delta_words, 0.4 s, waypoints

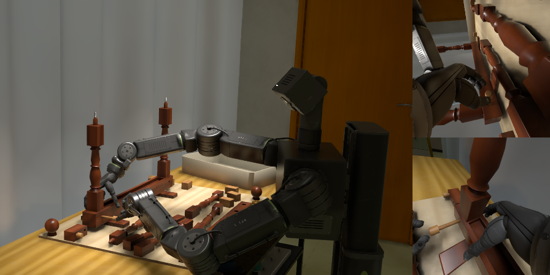R -321 589 1766, 15 93 -34, -97 8 -22, 81, tips 13 -10 103, 20 89 104, 5 90 105, -9 33 56, -18 33 50. L -246 592 1687, -71 60 37, -36 15 -92, 25, tips 12 -21 105, 20 -58 105, 5 -58 106, -8 -35 48, -19 -34 44. Base. Camera 658, 1 19 98, 100 -4 0

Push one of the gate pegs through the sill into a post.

R right 0t500500500i500500500m500499501r500500500l500500499 L right 11 up 2 away 4 tipaway 11 ccw 24 tipright 22 open 3t500502500i500499500m500499500r500501505l501501503 B500500500
